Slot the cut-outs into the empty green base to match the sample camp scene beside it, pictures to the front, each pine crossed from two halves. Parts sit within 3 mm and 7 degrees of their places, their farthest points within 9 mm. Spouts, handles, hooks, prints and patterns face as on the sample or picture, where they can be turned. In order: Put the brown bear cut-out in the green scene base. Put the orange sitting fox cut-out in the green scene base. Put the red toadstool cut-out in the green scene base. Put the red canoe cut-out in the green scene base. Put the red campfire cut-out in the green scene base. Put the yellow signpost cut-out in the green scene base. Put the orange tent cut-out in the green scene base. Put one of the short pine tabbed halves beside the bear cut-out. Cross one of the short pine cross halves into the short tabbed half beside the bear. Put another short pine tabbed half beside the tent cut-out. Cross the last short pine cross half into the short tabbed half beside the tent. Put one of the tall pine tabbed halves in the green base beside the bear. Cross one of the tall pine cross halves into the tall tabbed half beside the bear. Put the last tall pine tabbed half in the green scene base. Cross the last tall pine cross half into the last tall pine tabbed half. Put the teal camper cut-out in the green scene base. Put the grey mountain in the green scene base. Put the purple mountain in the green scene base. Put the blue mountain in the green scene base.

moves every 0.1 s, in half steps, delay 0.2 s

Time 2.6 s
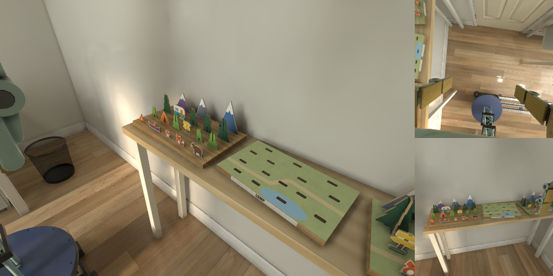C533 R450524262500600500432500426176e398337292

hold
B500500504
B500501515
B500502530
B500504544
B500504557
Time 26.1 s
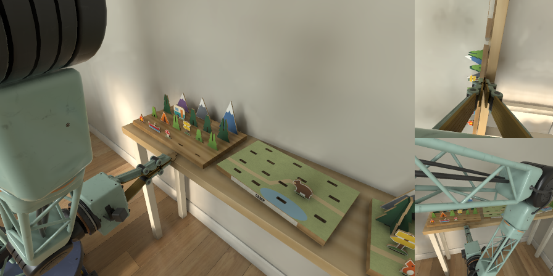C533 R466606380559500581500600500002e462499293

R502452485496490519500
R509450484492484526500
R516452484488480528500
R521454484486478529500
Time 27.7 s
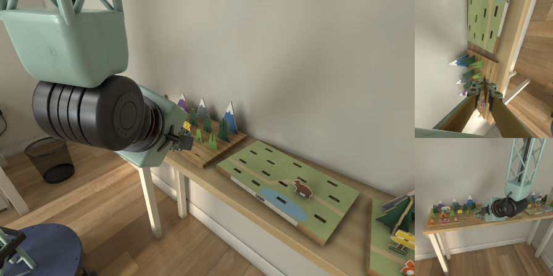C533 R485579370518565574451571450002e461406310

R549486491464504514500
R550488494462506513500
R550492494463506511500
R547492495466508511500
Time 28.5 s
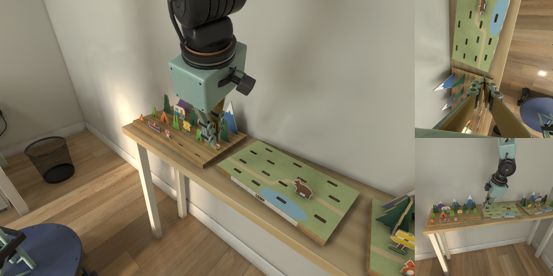C533 R505573366505593536436531429002e456385339

R534510497475508504500
R533512498475510504500
R531516499475510504500
R531524499472512505500
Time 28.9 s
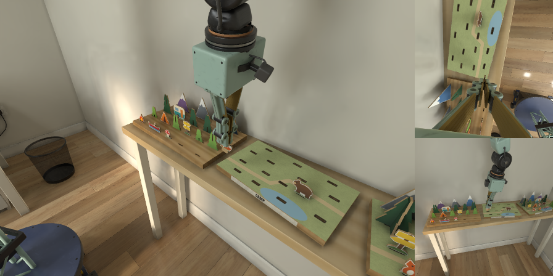C533 R513574365502598520431516429002e457386349

R527530497476510502500
R522534499484506500500
R512530500
R504520500
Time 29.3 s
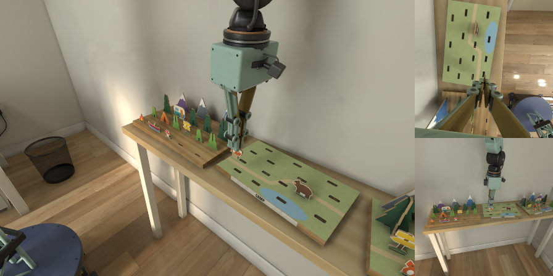C533 R520577365500600503425502434002e460391359

R500506500498500499500
R498500499
hold
hold
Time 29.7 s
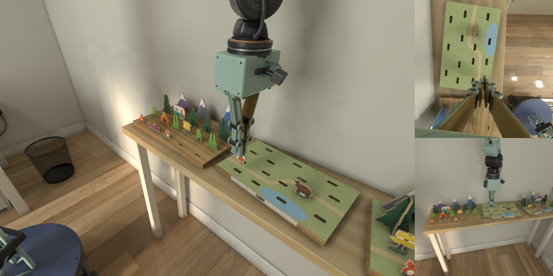C533 R522581365500600500425500434002e461395361

hold
R498512499
R498524499
R500532500
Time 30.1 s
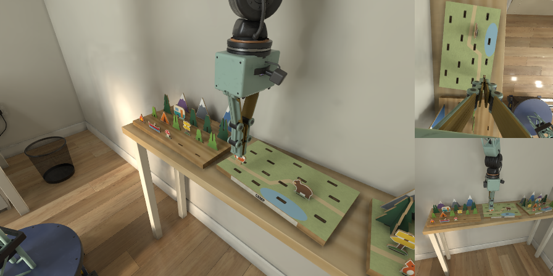C533 R522581365500600499425500434002e462395361

R500530500
R500524500
R500522500
R500522500
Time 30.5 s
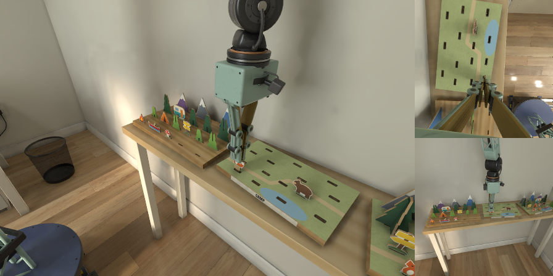C533 R522587365500600499425499434002e464400361

R500524500
hold
R498500499
hold
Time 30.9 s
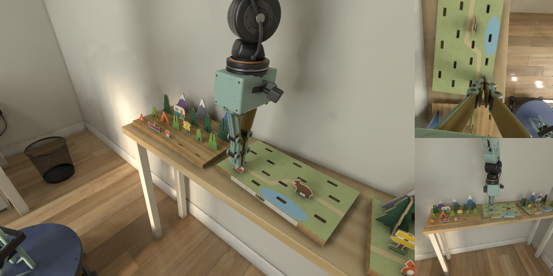C533 R522591365500600499425500434003e465403362

hold
R500500500500500500510
hold
hold
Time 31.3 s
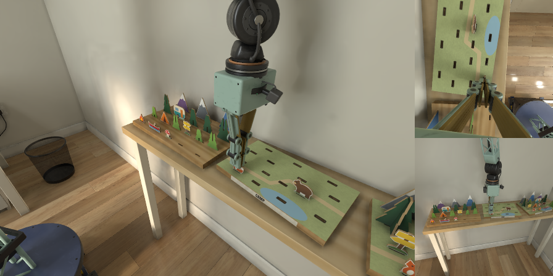C533 R522591365501600500425500434002e465403361

hold
hold
hold
R500490500
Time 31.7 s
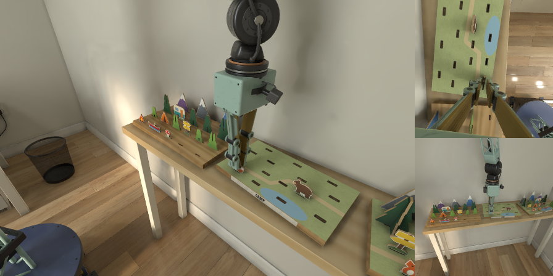C533 R522591365501600500425500434016e465403361

R499476502
R496452502
R493436505
R477430519
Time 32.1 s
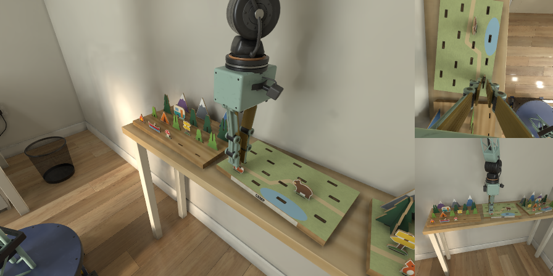C533 R522588365501600500425500434016e464401361

R455438534
R436460551499498502500
R423480562501496503500
R414496568500494504500
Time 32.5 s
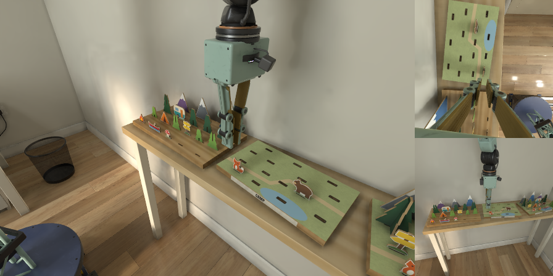C533 R515575370502600500425501434016e458388364

R414498568500494504500
R413498567501494503500
R415500567501494503500
R413502567
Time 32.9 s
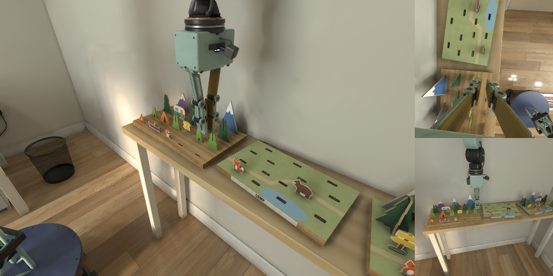C533 R498573384501600499427501431016e452380375

R414504568501496505500
R416510565502494504500
R420518563
R432536553
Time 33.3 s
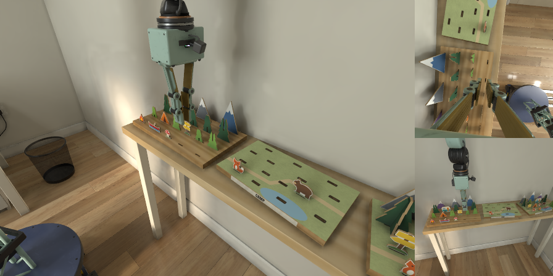C533 R480573398501600499430500429016e447376387

R449548540501498503500
R472550521
R489540507
R500526500
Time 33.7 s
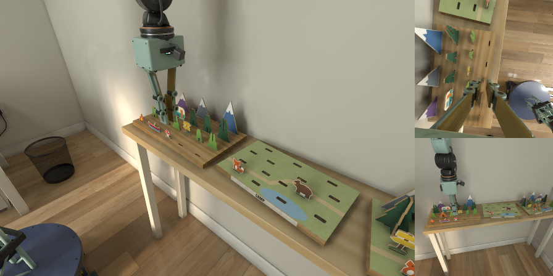C533 R467581408501600500431500428016e445379399

R501516498
hold
hold
hold
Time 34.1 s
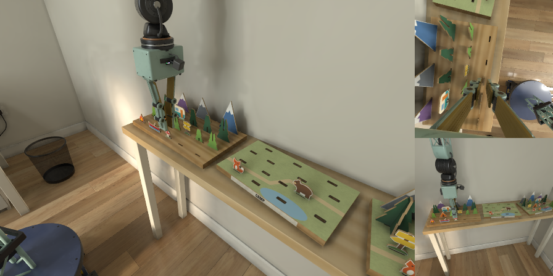C533 R466586408500600500431500428016e448385401

hold
R500510500
R500520500
R500530500
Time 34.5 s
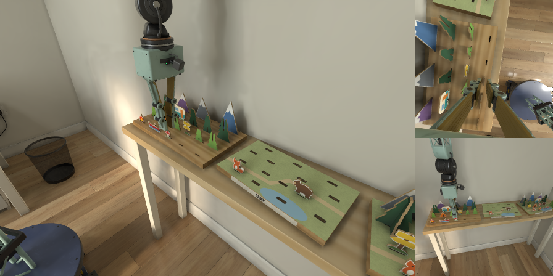C533 R467586408500600500431500427016e448385401

R500532500
R500528500
R500518500500500500500
hold
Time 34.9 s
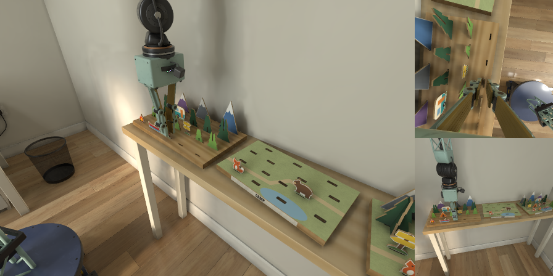C533 R467592408500600500431500428016e450390402

R498502499
hold
hold
R500500500500500500484
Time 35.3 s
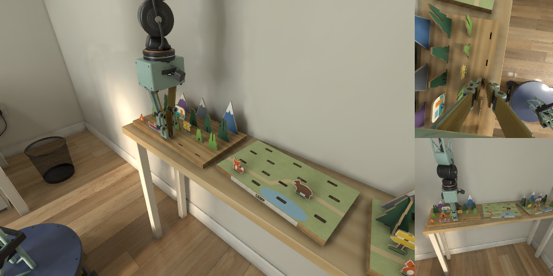C533 R467594408500600500431500428016e451392402

hold
hold
hold
hold
hold
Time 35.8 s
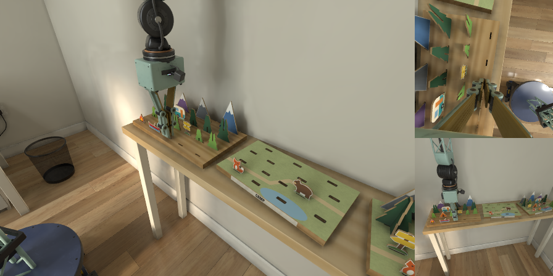C533 R466594408500600500431500428003e451392402

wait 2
R500490500
R500476500
R504450498
R514434492
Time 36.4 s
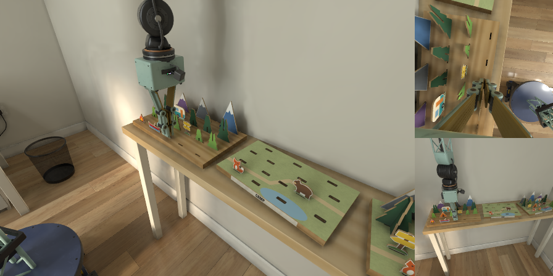C533 R467592408500600500431500428002e451392402

R537436475
R562452460499502502500
R581474447
R590486439500504500500
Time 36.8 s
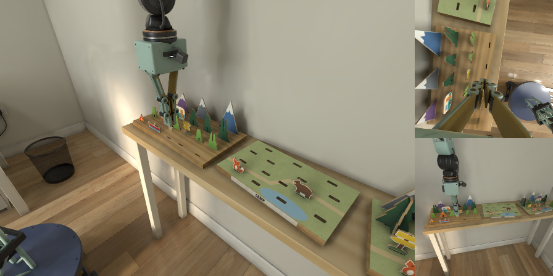C533 R471580405501600500431500427002e447381398

R595494435
R595496435499504497500
R594494437
R592496436498504496500
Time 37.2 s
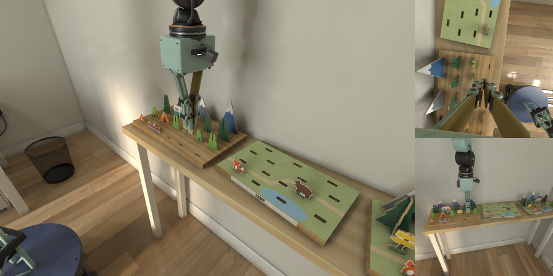C533 R490577392498600501430499429002e451381384

R592496436498504496500
R594496437499504495500
R594494437498504496500
R595496435498504496500
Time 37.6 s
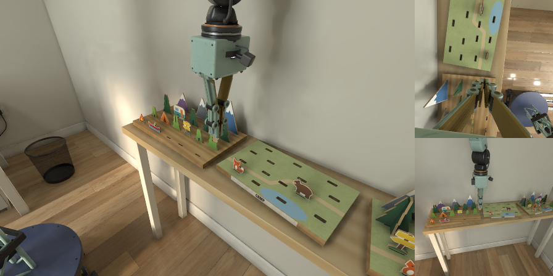C533 R510576379498600501428499431002e456386372

R595496435
R594496437499504495500
R594498437
R593504438
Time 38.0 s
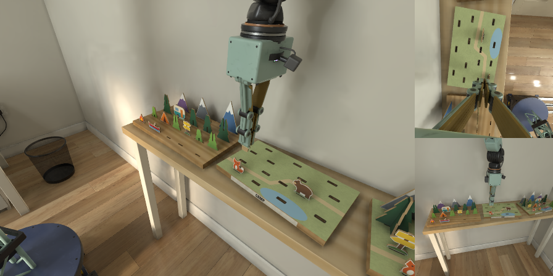C533 R529575366498600500426498433002e461394362

R580520445499502497500
R567534456
R541544473
R518544489
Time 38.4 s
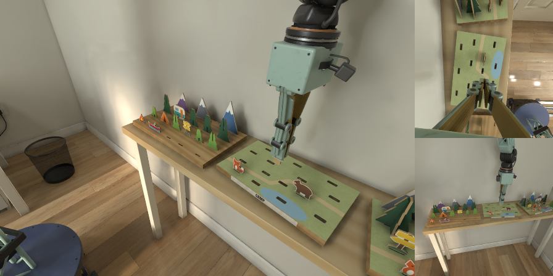C533 R547576354497600501425498434002e466405353

R502532501497500494500
R498518503
hold
hold
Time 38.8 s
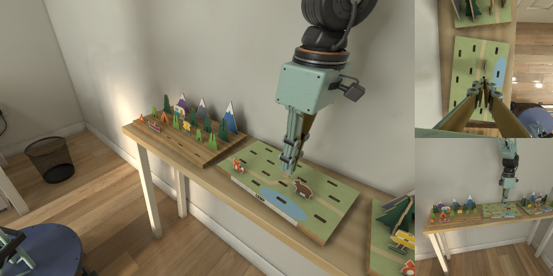C533 R551584351499600500424500434002e469414351

hold
R502512501
R502524501
R502532501
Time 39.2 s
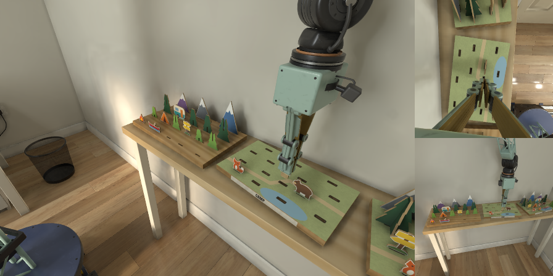C533 R551584351500600500425500434002e469414351

R499530502
R500526500
R500522500
R499522502
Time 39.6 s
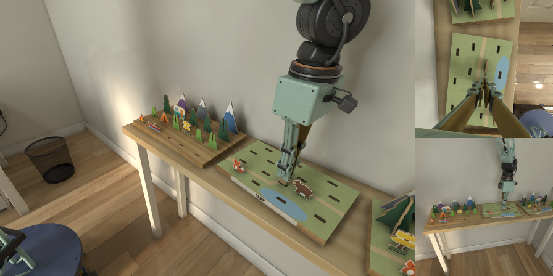C533 R551590352499600500425499434002e471419351

R500526500
R500516500
R500502500
hold
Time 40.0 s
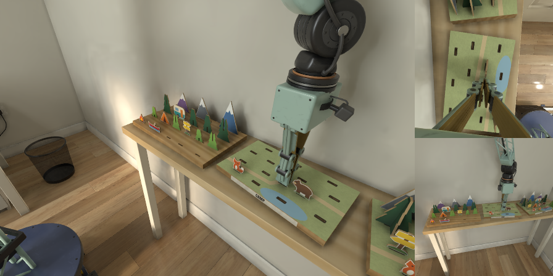C533 R551594351500600500424499434003e471422352

hold
R500502500500500500510
hold
hold
hold
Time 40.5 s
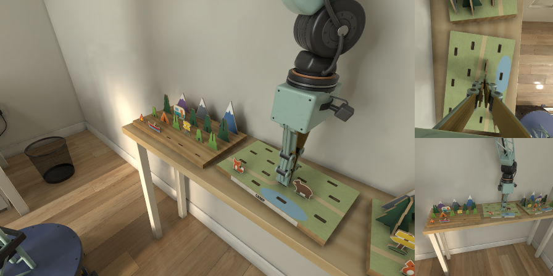C533 R551594351500600500425500434002e471422351

hold
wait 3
R500488500
R499474502
R499450502
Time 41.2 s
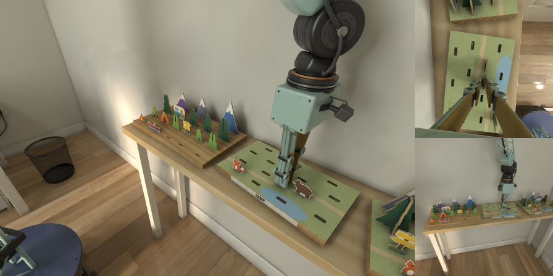C533 R551594351500600500425500434016e471422351

R493434505
R476424518
R452430535
R430456550
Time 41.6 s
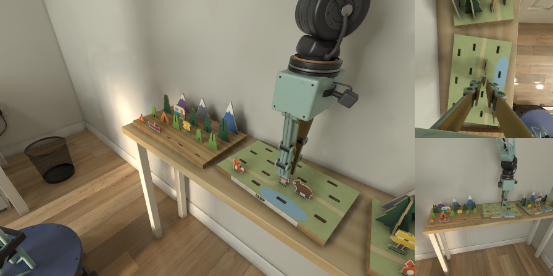C533 R551585352500600500425500434016e469414352

R416480558501498503500
R409496565
R408500567501498503500
R407502566500496504500
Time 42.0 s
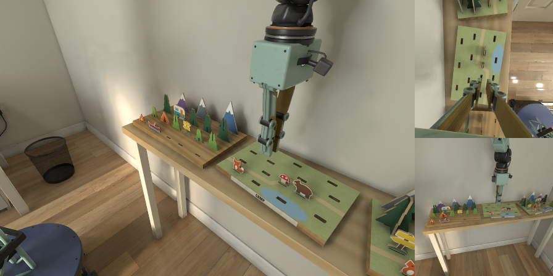C533 R537575361501600500425501434016e463398358

R409500565
R409500565501496505500
R407500566
R407502566501496503500
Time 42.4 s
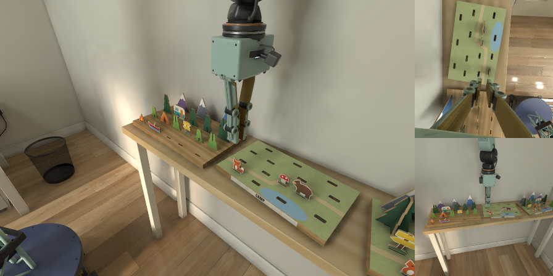C533 R518575375502600500426501433016e458388368

R408502567
R407502566500496504500
R409502565
R409500565501496505500
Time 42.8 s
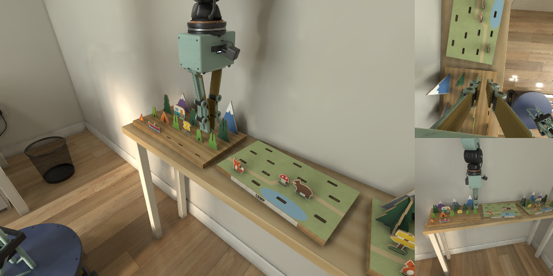C533 R499575389502600500428501431016e452382380

R409500565
R408500564502498504500
R409502565501498503500
R409504565501498503500
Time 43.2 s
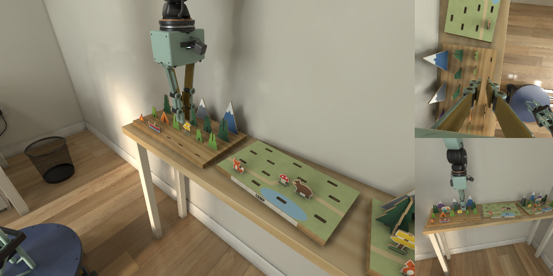C533 R480575402501600500429500429016e446377392

R412508565
R420522555501498503500
R432536546
R460546530501498503500
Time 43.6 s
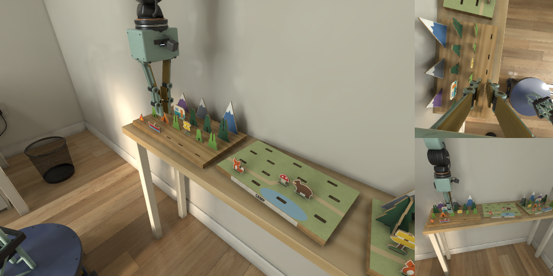C533 R461576416501600500430501428016e439375407

R484544512
R497532501
R500518500
R500506500
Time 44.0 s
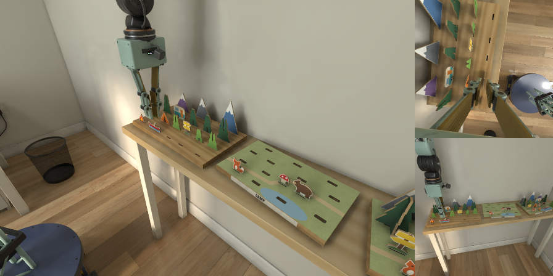C533 R451584422500600500431500428016e439382416

hold
hold
hold
R499510502
